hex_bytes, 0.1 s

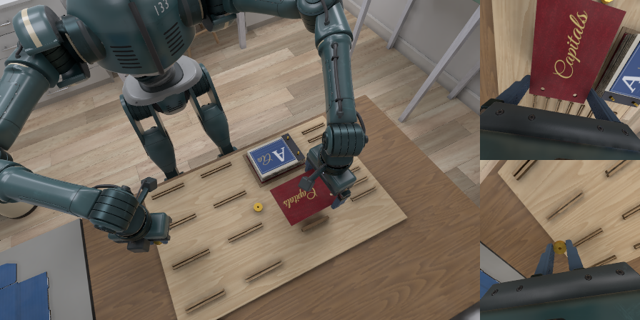R -244 606 141, -1 100 0, 100 1 4, 24. L 163 623 272, 1 100 0, -44 1 90, 105. Base. Camera 700, -7 86 50, 100 8 0

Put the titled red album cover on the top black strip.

800800800800800800D6B82F94080480C81180F174800800800
